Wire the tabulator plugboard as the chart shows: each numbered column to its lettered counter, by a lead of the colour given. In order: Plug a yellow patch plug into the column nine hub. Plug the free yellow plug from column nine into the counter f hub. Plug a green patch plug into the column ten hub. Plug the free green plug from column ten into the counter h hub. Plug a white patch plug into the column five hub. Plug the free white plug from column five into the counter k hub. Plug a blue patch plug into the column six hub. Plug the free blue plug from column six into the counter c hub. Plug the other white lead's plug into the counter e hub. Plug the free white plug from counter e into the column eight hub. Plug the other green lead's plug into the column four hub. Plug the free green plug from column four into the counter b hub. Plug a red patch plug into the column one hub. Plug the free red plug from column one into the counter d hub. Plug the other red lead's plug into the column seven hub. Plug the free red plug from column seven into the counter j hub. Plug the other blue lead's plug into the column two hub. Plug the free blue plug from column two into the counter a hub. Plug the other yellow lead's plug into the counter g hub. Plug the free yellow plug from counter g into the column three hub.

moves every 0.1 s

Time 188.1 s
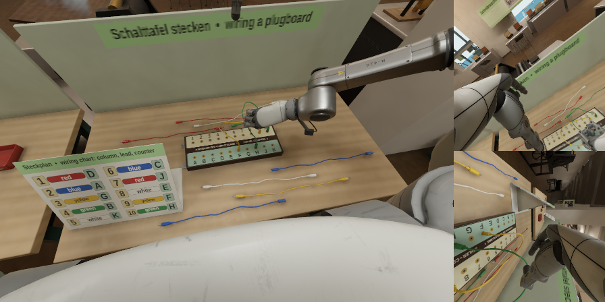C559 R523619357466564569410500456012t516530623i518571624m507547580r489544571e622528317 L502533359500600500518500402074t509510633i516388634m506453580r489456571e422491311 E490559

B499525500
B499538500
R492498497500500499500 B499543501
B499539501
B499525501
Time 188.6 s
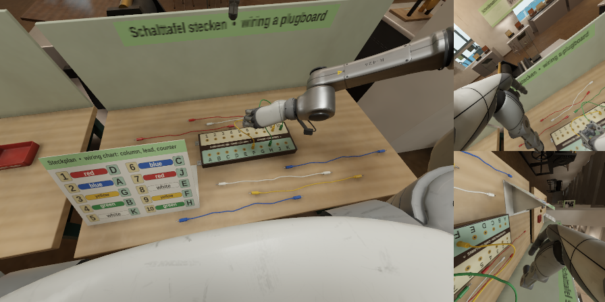C559 R523619357467564569410501456012t516530623i518571624m507547580r489544571e624527318 L501533359501600500518500402074t509510633i516388634m506453580r489456571e424491311 E490559

hold
hold
R508501500
hold
hold
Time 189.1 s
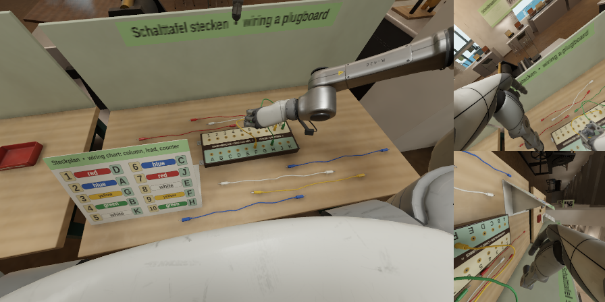C559 R522620357466564569410499456012t516530622i518571624m507547580r489544571e620527317 L502533359499600500518500402074t509510633i516388634m506453580r489456571e421491311 E490559

hold
hold
hold
hold
hold
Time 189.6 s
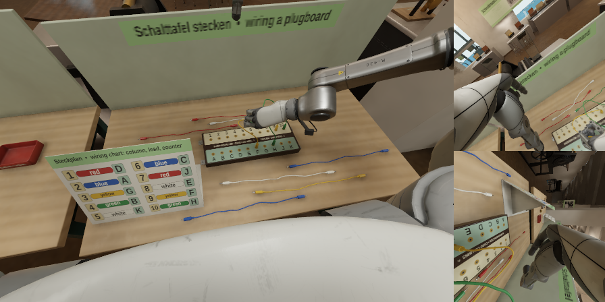C559 R523619357466564569410500456012t516530622i518571624m507547580r489544571e622527317 L502533359500600500518500402074t509510633i516388634m506453580r489456571e423491311 E490559

hold
hold
hold
hold
hold
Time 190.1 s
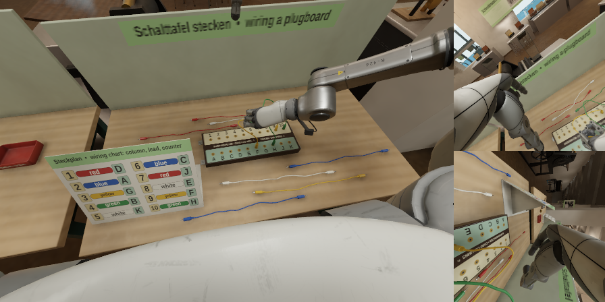C559 R523619357467564569410500456012t516530622i518571624m507547580r489544571e623527317 L502533359500600500518500402074t509510633i516388634m506453580r489456571e423491311 E490559

hold
hold
hold
R497499497
R494501492497501502500
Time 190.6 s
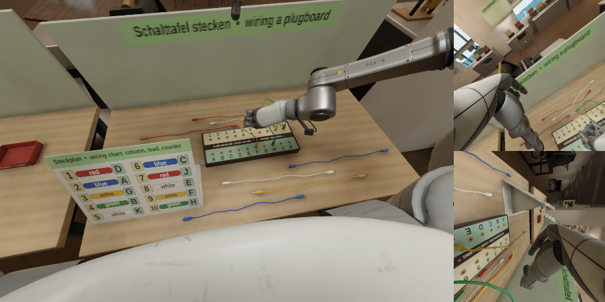C559 R523619357466564569410500456012t516530622i518571624m507547580r489544571e622528317 L502533359500600500518500402074t509510633i516388634m506453580r489456571e423491311 E490559

R488505482491502506500
R481508470483504512500e493515509
R474509461477507516500e494522510
R468508457472510520500
R466506457467514523500e495541508
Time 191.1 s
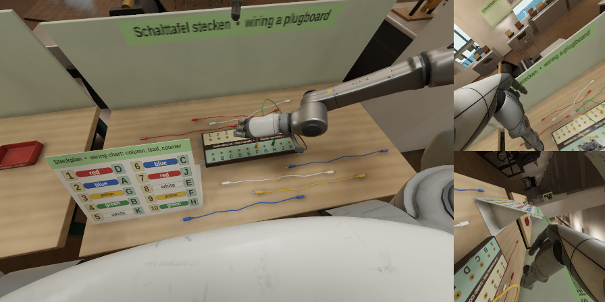C559 R512624341457576549410467472012t516530622i518571624m507547580r489544571e621539320 L502533359500600500518500402074t509510633i516388634m506453580r489456571e423491311 E490559

R467506460463519524500e494548505
R471507468461524524500e496554500
R478512478460529522500e497558494
R487521485459533518500
R496531488460534512500
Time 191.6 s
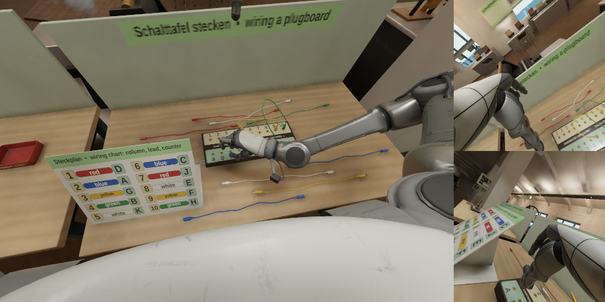C559 R498630326440579516435441548012t516530622i518571624m507547580r489544571e620566319 L502533359500600500518500402074t509510633i516388634m506453580r489456571e423491311 E490559

R503540487463534507500e499557477
R509546483466532503500e500553473
R512547479469528499500e499546473
R513543476474523497500e499537476
R511535477480518496500e498528481
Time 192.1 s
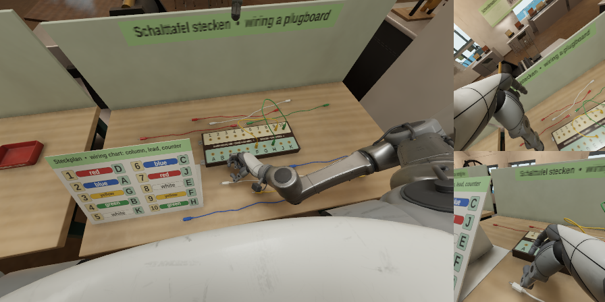C559 R503653316440580498478486596012t516530622i518571624m507547580r489544571e619590306 L502533359500600500518500402074t509510633i516388634m506453580r489456571e423491311 E490559

R508524481486512496500e498519486
R504513488492507497500
hold
R500500499
hold
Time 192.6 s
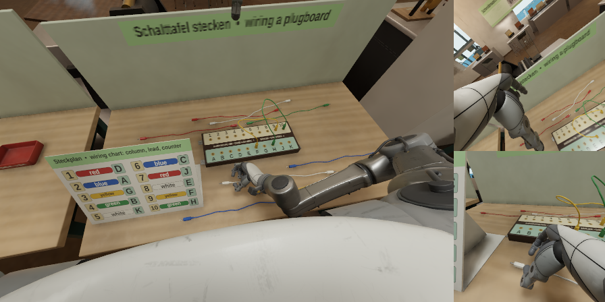C559 R506660311443582494489500599012t516530622i518571624m507547580r489544571e619596302 L502533359500600500518500402074t509510633i516388634m506453580r489456571e423491311 E490559

hold
hold
hold
hold
R499500500
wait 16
R493505499
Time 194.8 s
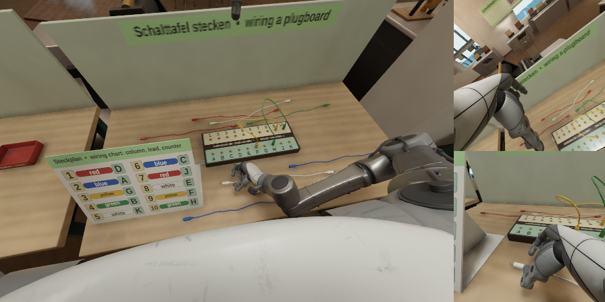C559 R506660312443582494489500599012t516530622i518571624m507547580r489544571e619596302 L502533359500600500518500402074t509510633i516388634m506453580r489456571e423491311 E490559

R488512500
R487515501
R489516501
R491517500e489510502
R493516498
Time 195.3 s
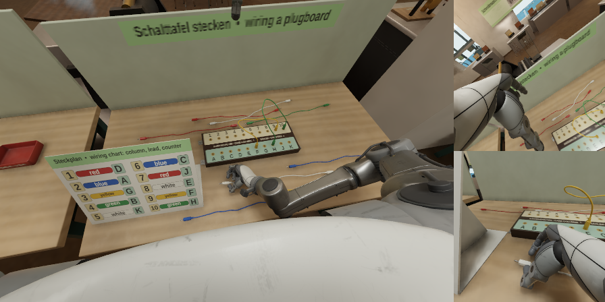C559 R500669312443582494489500599012t516530622i518571624m507547580r489544571e613603302 L502533359500600500518500402074t509510633i516388634m506453580r489456571e423491311 E490559

R496512499
R498507499
R500503499
hold
hold
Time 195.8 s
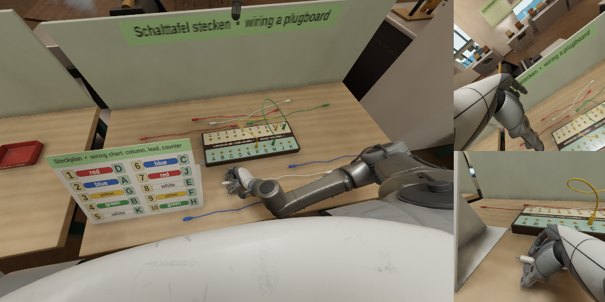C559 R499672312443582494489500599011t517531622i518571624m507547580r489544571e612605302 L502533359500600500518500402074t509510633i516388634m506453580r489456571e423491312 E490559

Rt500501500i500498500
Rt501504500i500495500
hold
Ri500495500
R499501499t500503501i500496501
Rt500503501i500496501
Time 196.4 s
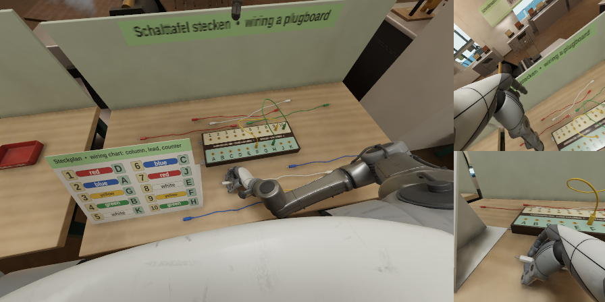C559 R499672312443582494489500599004t517535622i519565623m507547580r489544571e612605301 L502533359500600500518500402074t509510633i516388634m506453580r489456571e423491312 E490559

Rt500504500i500495500
Rt501505500i501495500
Rt500503499i500497498
Rt500507497i501493496m500500498r500500498
Rt501512495i502488493m500500496r500500497
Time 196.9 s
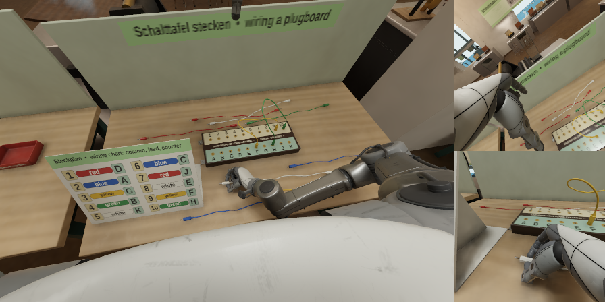C559 R499672312443582494489500599001t518538622i519562623m507547579r489544570e612605302 L502533359500600500518500402074t509510633i516388634m506453580r489456571e423491312 E490559

Rt501513496i502488494r500500497
Rt501512496m500500497r500500497
Rt501512496m500500497r500500497
Rt501512496m500500497r500500497
Rt501512496m500500497r500501497
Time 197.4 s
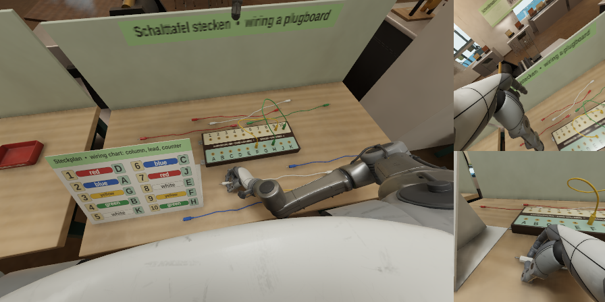C559 R499672312443582494489500599000t518539621i519562623m507547574r489544565e612605301 L502533359500600500518500402074t509510633i516388634m506453580r489456571e423491312 E490559

Rt501512496m500500497r500501497
Rt500512496m500500497r500501497
Rt500512496m500500497
Rt500512496m500501498r500501498
Rt500512496m500501498
Rt500512496m500501499r500502499
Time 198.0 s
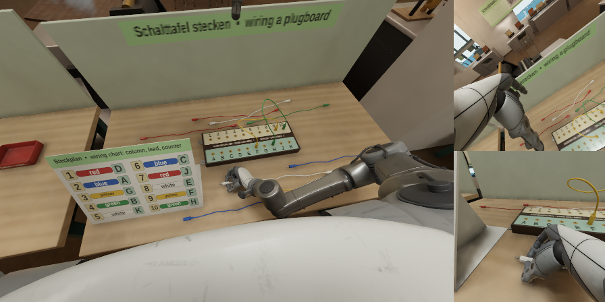C559 R499672312443582494489500599000t518539621i519562623m507548568r489546560e612605302 L502533359500600500518500402074t509510633i516388634m506453580r489456571e423491312 E490559

Rt500512496
Rt500512496
Rt500512496
Rt500512496
Rt500512496
Rt500512496
Rt500512496
R500498500t500512496
R500490502t500512496
R499480506t500509497i501491496e501488511
R498471513500500499500t500505499i501495498e501481518
R497464521500499497500t500504499e499474525
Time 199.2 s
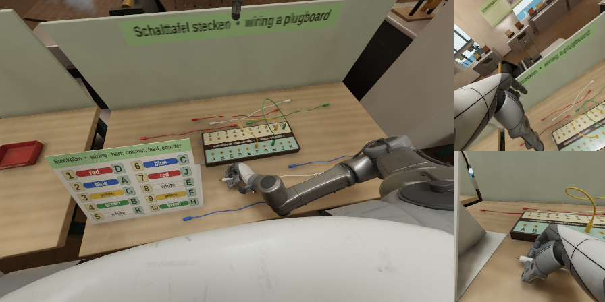C559 R499665315443582494490500599000t518539622i519562623m507548568r489547560e612600305 L502533359500600500518500402074t509510633i516388634m506453580r489456571e423491311 E490559

R495458530501498493500t500504499i501495498e493464536
R494454536501497489500t500505498e486455544
R493453540502496486500t500506498e481448546
R493455543502496484500t500507497i501493496e479443544
R494456546503496484500t500509497i501491496e477439539
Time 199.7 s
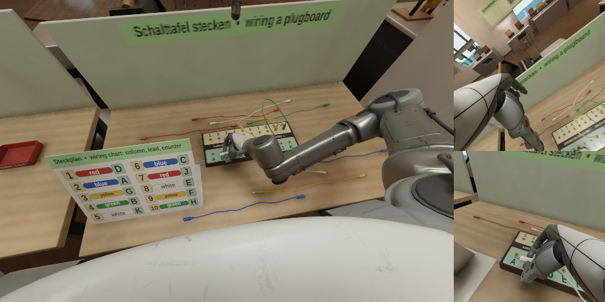C559 R497643335461592493484500599001t518538622i519562623m507548568r489547560e606577326 L502533359500600500518500402074t509510633i516388634m506453580r489456571e423491311 E490559

R496458547504495483500t501510496i502490495e475435534
R498461549504495481500t501511496i502489495e474437528
R500465552505495478500t501512495i502489494e471440523
R503471554506494476500t501512496e468448519
R506478555507493475500t501513496i502488495e466457514
